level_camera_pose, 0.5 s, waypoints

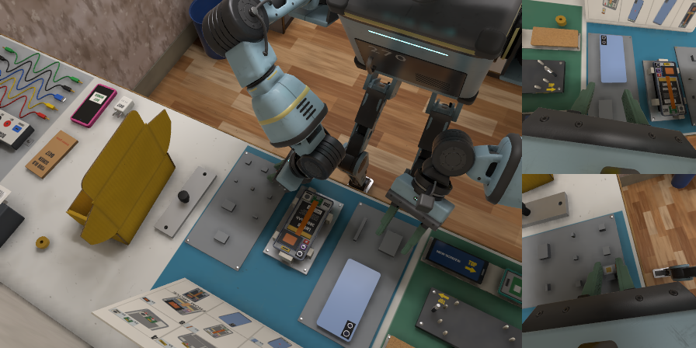R -69 966 541, -52 80 30, 51 0 86, 24. L 170 875 326, -44 77 -46, -73 0 69, 50. Base. Camera 1836, -10 87 49, 99 11 0
R483741385448580530551500586024 L543719331456577454427500569050 B500500500

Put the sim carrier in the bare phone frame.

R478736381444580521535500594022
